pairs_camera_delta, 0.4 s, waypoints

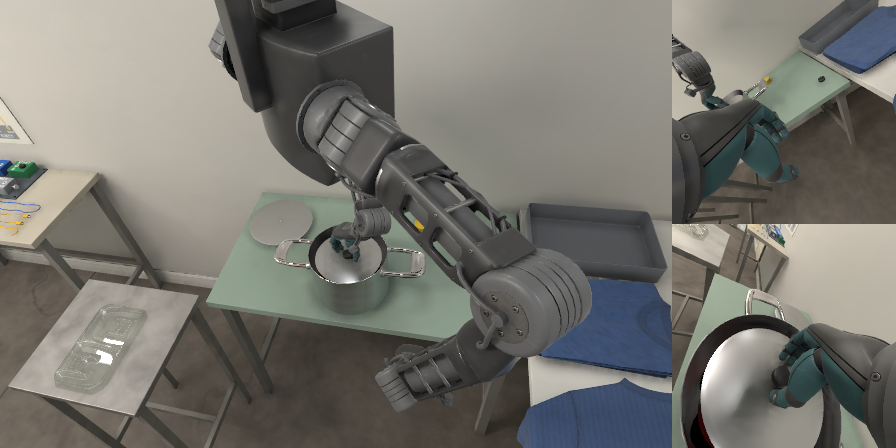R 34 88 1331, 12 67 73, -72 -45 53, 50, tips 15 15 124, 24 81 125, 6 79 125, -10 41 62. L 177 346 977, 11 71 70, -23 70 -67, 47, tips 15 -16 124, 24 -78 125, 7 -78 125, -10 -41 66. Base. Camera 1171, -11 -70 -71

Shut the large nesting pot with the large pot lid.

R: position x=+1 y=-3 z=-3 rotation rx=+0.1 ry=+0.0 rz=-0.1 grip=+3 thumb thumb_x=+1 thumb_y=-5 thumb_z=+0 index index_x=+0 index_y=-3 index_z=+0 middle middle_x=+0 middle_y=-1 middle_z=+0 ring ring_x=+0 ring_y=-1 ring_z=+3 | L: position x=+0 y=+0 z=+0 grip=-1 thumb thumb_x=+0 thumb_y=+0 thumb_z=+0 index index_x=+0 index_y=-1 index_z=+0 middle middle_x=+0 middle_y=+0 middle_z=+0 ring ring_x=+0 ring_y=+0 ring_z=-1 | base forward=+0 left=+0 turn_left=+0.0
